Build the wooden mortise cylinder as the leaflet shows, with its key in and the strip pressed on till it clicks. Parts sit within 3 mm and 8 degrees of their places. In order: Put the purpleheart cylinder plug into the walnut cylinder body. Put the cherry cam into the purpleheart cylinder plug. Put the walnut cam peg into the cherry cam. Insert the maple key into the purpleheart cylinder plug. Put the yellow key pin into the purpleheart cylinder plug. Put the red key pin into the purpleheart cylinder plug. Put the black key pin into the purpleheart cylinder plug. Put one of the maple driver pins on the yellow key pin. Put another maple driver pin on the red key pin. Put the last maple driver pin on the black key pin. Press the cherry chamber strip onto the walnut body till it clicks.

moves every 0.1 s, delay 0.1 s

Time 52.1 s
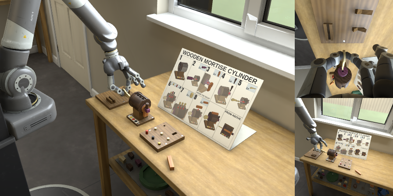C531 R472681556525596488579487560000t500488675i530594676m500510677r470594676e403541521

R513501481
R513500481
R514500482
R514500481499500500500
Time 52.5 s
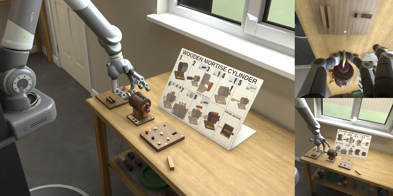C531 R476681549525596488578487561000t500488675i530594676m500510677r470594676e405541519

R514500480
R511500485
R506500492
hold
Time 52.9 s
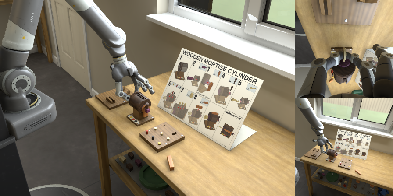C531 R481681542525596488578487561000t500488675i530594676m500510677r470594676e407541517

hold
R501500499t500514494m500477489
R500500500t500499500m500499500
Rt500498500m500501500
Rt500498500m500502500
